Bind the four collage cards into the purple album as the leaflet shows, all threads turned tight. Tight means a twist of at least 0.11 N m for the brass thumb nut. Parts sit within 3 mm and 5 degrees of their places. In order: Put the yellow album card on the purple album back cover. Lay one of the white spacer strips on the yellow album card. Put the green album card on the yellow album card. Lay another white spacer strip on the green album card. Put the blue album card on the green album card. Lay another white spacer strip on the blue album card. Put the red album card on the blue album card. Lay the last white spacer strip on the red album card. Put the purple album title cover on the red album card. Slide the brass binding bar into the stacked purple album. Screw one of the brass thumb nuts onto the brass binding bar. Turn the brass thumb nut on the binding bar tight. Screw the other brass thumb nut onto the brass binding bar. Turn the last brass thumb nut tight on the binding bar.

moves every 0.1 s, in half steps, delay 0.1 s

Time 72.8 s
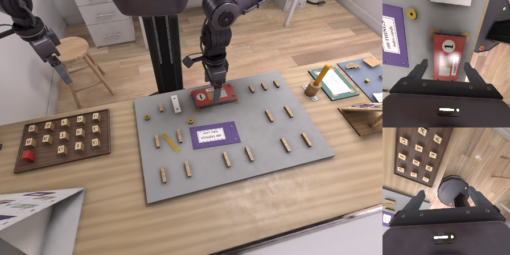C558 R396619375500600500433499575110e343535423 L514648379501600500476500597093e582553404

L378500470e391488410
L388498472e392478428
L419496479e419486455
L454498488e456496478
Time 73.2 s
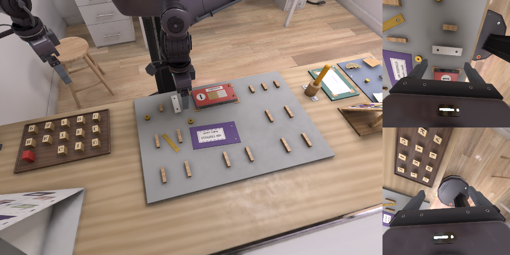C558 R396619375500600500433500574110e343535423 L489648372501600500476500597093e558550384

L482500495
hold
hold
hold
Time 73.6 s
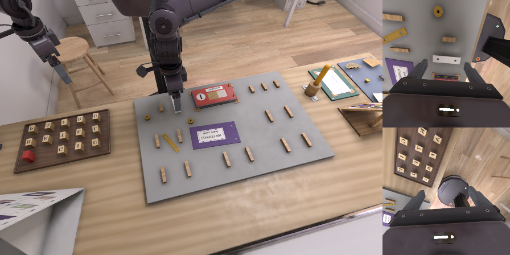C558 R396619375500600500433500574110e343536423 L485648371500600500476500597093e552549381

hold
hold
hold
hold
L504498502
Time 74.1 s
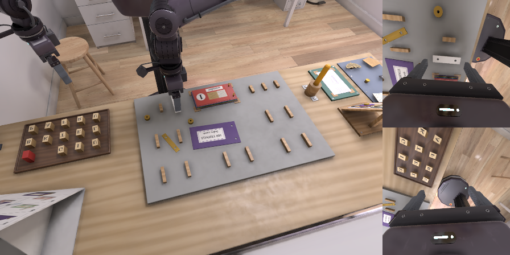C558 R396619375500600500433500575110e343536423 L485648371500600500476500597093e552549381

hold
hold
hold
L501506504
L501514504
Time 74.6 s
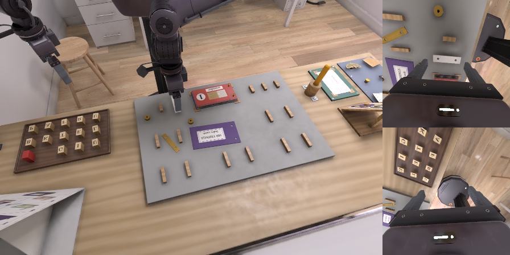C558 R396619375500600500433500575110e343536423 L485648371500600500476500597093e552550381

L501526504
L503534503
L503530503
L503518503500500500485
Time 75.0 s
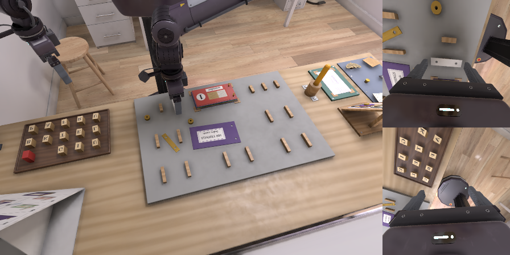C558 R396619375500600500433500575110e343536423 L485654371500600500476500597093e551553380

hold
L501500501
hold
hold
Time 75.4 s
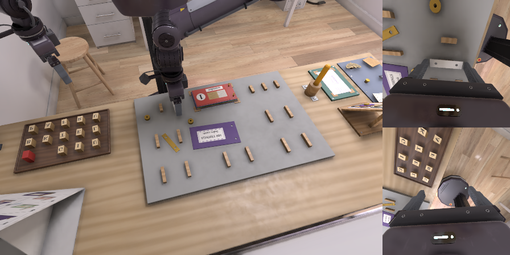C558 R396619375500600500433500575110e343536423 L485655371500600500476500597082e551554380

hold
hold
L501500501500500500495
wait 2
L503486503
L506472503
L521462508
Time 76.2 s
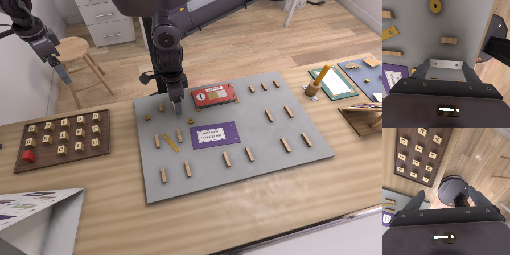C558 R396619375500600500433500575110e343536423 L485654371501600500476500597082e552553381

L545460516
L584468524e580476549
L616480532e608484575
L631486537e614496596
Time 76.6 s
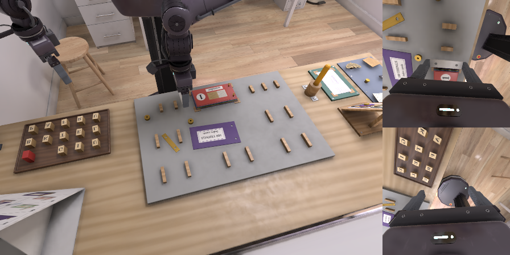C558 R396619375500600500433500575110e343536423 L495647374501600500476500597082e562549387

L633486539e608506613
L631486537e597516628
L621488536e583526633
L587492527500500500500
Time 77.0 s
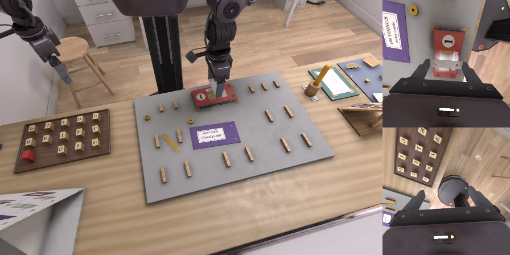C558 R396619375500600500433500575110e343536423 L527643383500600500476500597082e590552420

L552496515
L524498505
L507498502
hold
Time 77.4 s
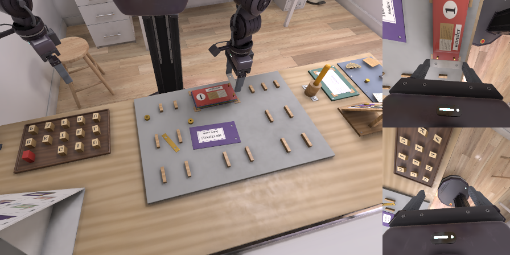C558 R396619375500600500433500575110e343535423 L537643385500600500476500597082e594555428

hold
hold
hold
L501504501
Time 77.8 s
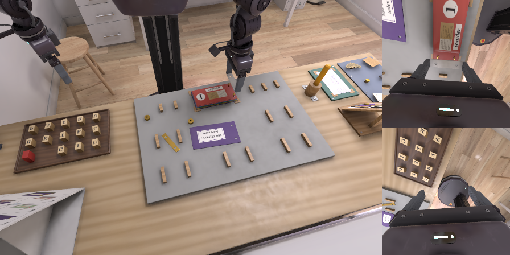C558 R396619375500600500433500575110e343535423 L537642385500600500476500597082e594555428

L501512501
L500524503
L500534503
L500532503
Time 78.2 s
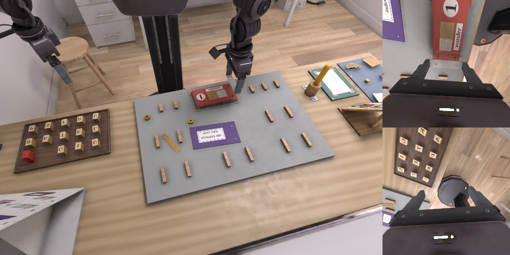C558 R396619375500600500433500575110e343535423 L537647386500600500476500597082e593556427

L501524501
L501518501
L499516501
L499518501
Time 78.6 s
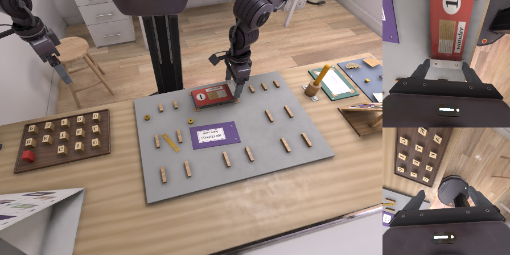C558 R396619376500600500433500574110e343535423 L538651385500600500476500597082e593557426

L499520501
L500520503
L500514503
hold
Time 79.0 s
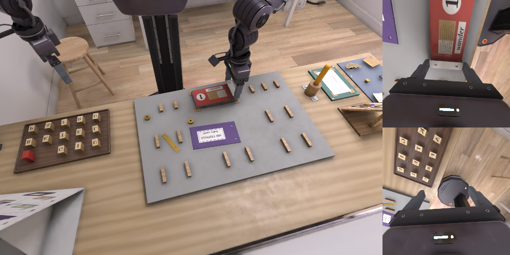C558 R396619376500600500433500574110e343535423 L537652385500600500476500597082e593557426

hold
L500508503
L500504503
L500498503
L499494501
L497492503
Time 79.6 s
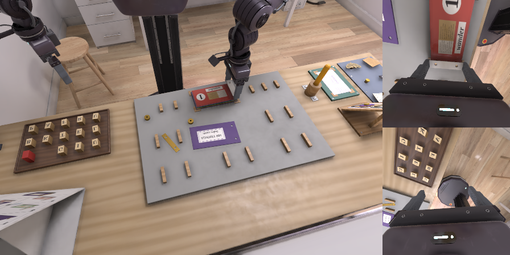C558 R396619375500600501433500575110e343535423 L537652385500600500476500597082e593557426

L497494503
hold
hold
hold
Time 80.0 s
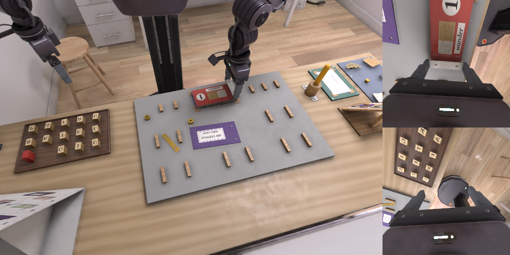C558 R396619375500600500433500575110e343535423 L537651385500600500476500597082e593557426

L500502500
L500506500
L500510503
L500514503
L500512503
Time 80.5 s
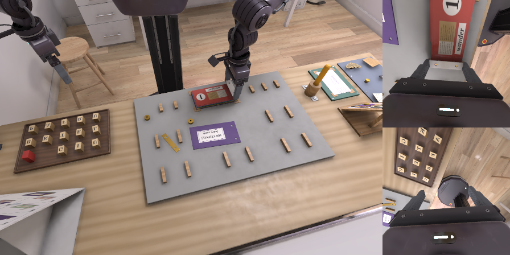C558 R396619375500600500433500575110e343535423 L537653385500600500476500597082e593557425

L500508503
hold
hold
hold
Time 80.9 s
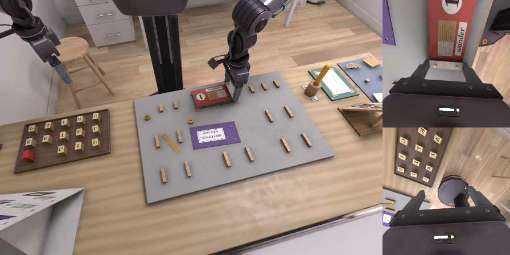C558 R396619375500600500433500575110e343535423 L537654385500600500476500597082e593557425

hold
hold
hold
L499498501
hold
hold
hold
L499500501500500500510
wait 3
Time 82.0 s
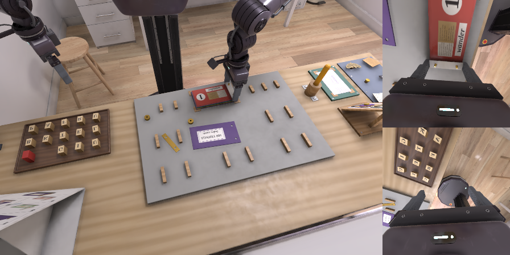C558 R396619375500600500433500575110e343535423 L537654385500600500476500597082e593557424

hold
hold
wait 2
L501486501e497488497
L501474499e497488500
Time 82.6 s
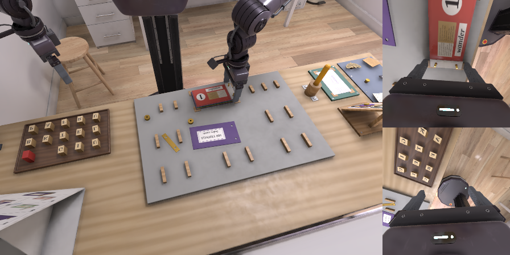C558 R396619375500600500433500575110e343535423 L537654385500600500476500597092e593556424

L498468480e495486488
L495470456500502500505
L492482426500504500500
L490496406500506500500
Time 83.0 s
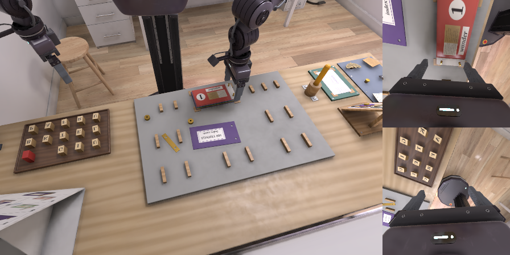C558 R396619376500600500433500575110e343535423 L536648378500600500477500597092e590553418

L489498396500506500500e455480424
L492498396499506499500e448480425
L492496399499506499500
L490498406499506501500
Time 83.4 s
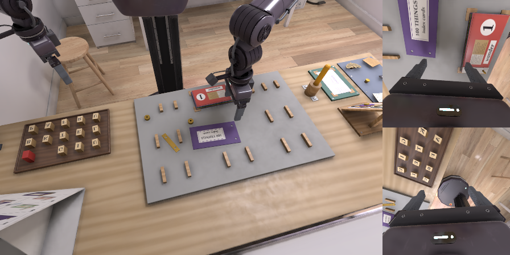C558 R396619375500600500433500575110e343536423 L534648355500600501482500598097e579549403

L493498433
L496498460
L499498484499500499500
hold
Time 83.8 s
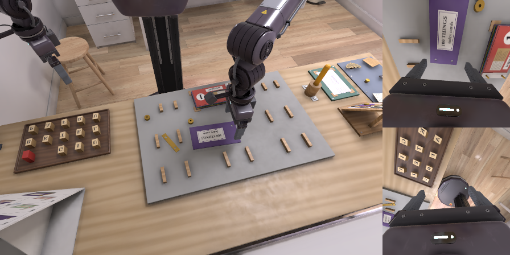C558 R396619375500600500433500575110e342536423 L533648342500600500484500599097e574550396

hold
hold
L501500501
hold
L501504501
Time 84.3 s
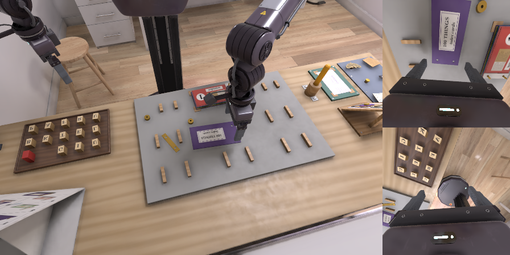C558 R396619375500600500433500575110e342536423 L533648342500600500484500599097e574549396

L501510501
L501526501500502500500
L500544503
L499546501
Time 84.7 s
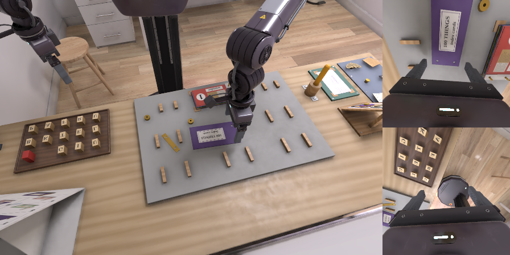C558 R396619375500600500433500575110e343536423 L533652342500600500485500599097e573552395

L500532500
L501516501499500501485
hold
hold
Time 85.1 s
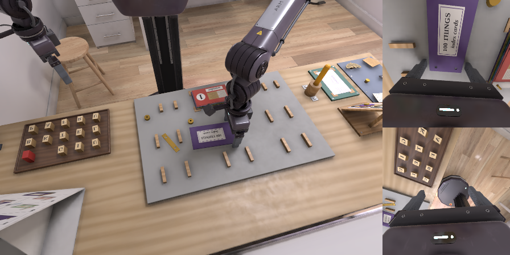C558 R396619375500600500433500575110e342536423 L533658341500600500485500599096e573555394

hold
L501502501
hold
hold
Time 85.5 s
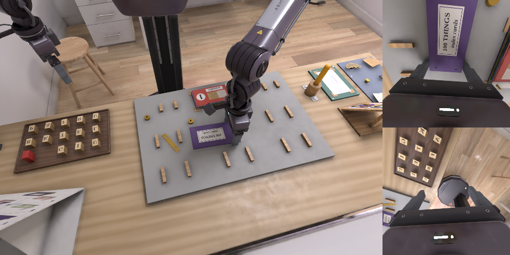C558 R396619375500600500433500575110e343536423 L533658342500600500485500599086e573555394

L500502500500500500495
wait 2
L500490500e493490495
L500474500
L501454501
L501444507
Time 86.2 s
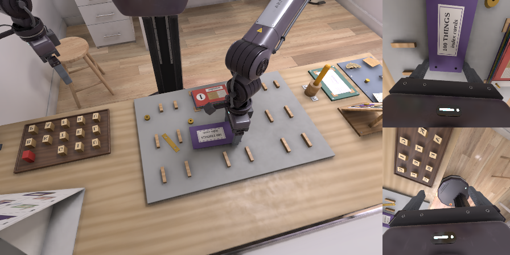C558 R396619375500600501433499575110e343536423 L533656341500600500485500599086e573553394

L502454526500498500500
L502472547
L504480575500496500500
L504480596500494500500e541494554
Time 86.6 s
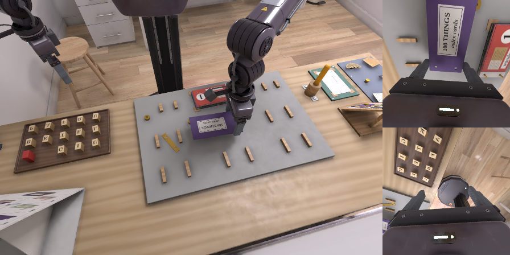C558 R396619375500600500433500575110e342536424 L533646348500600500483500599086e579549402

L505478606500494500500
L503478608501494501500
L503478608503494500500
L504480599501494499500
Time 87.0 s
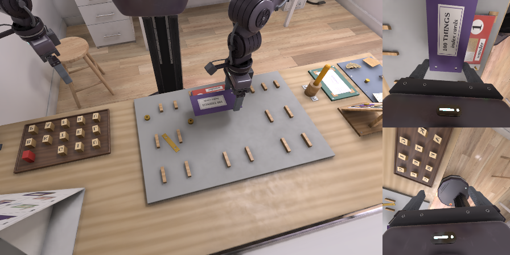C558 R396619376500600500433500575110e343536423 L534641371500600499479500598086e589551418

L504484572
L502490544
L499496520
L500500506
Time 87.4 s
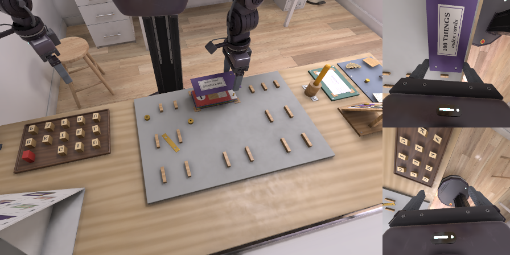C558 R396619376500600500433500575110e343536423 L535639384500600500477501597086e592553425

hold
hold
L500506503
L500518503
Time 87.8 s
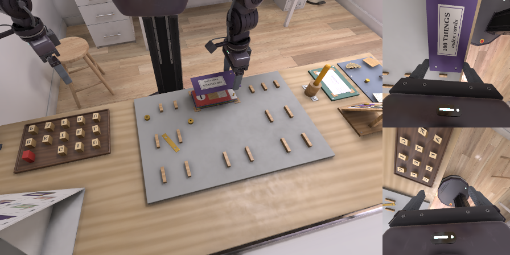C558 R396619375500600500433500575110e343536423 L535639385500600500477500597086e592553425

L501536501e496502490
L500548500e498504486
L500542500e495506486
L500532503
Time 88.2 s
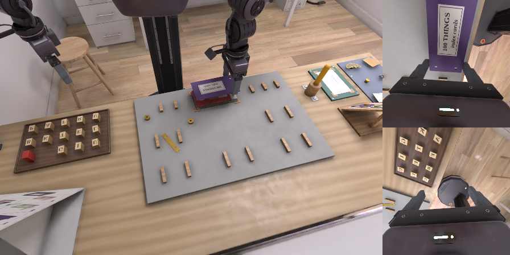C558 R396619375500600500433500575110e343536423 L535647385500600500477500597086e592554423

L500522503
L500516503
L501512501
L499508501
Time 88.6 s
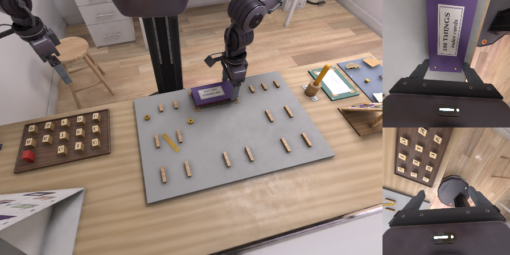C558 R396619375500600500433500575110e343536423 L535652385500600500477500597086e591555422

hold
hold
L500502503
L499498501
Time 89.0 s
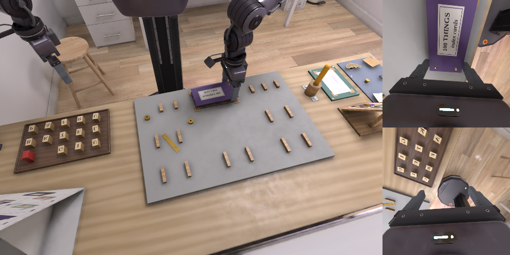C558 R396619375500600500433500574110e343536423 L535653385501600499477501597086e591555422

L499496501
L500494503
L500494503
hold
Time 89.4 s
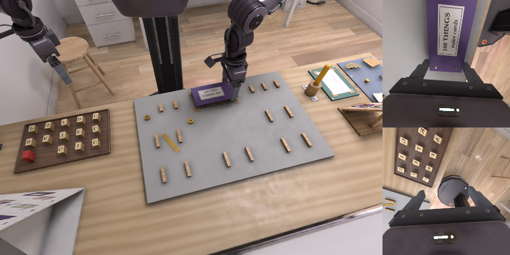C558 R396619375500600500433500575110e343536423 L535652385500600500477500597086e591555422

L499500501
L499504501
L501506501
L501506501
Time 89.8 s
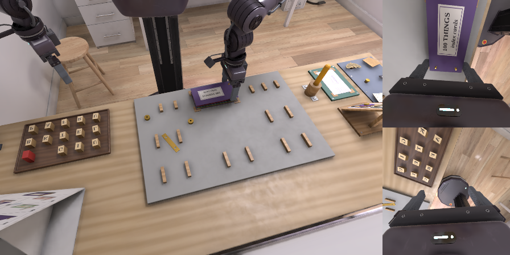C558 R396619375500600500433500575110e343536423 L534652385500600500477500597086e591555421

hold
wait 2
L501502501
L501498501
L501496501
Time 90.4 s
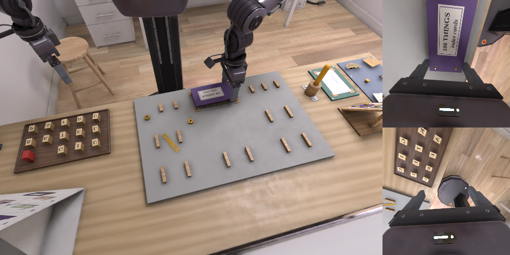C558 R396619375500600500433500575110e343536423 L534652385500600501477500597086e591555421

L500492503
hold
hold
L501502501
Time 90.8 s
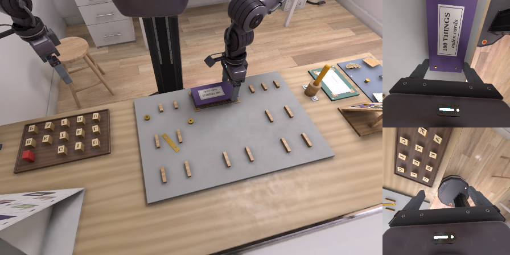C558 R396619375500600500433500575110e343536423 L534652385500600500477500597086e591555422

L501506501
L501506501
L500504503
L500502503
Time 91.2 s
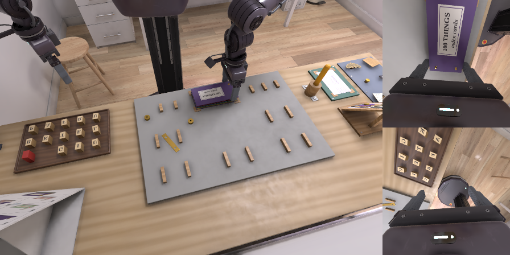C558 R396619375500600500433500575110e343536423 L535653385500600500477500597086e591556422

hold
hold
L499500501
L499502501500500500511
hold
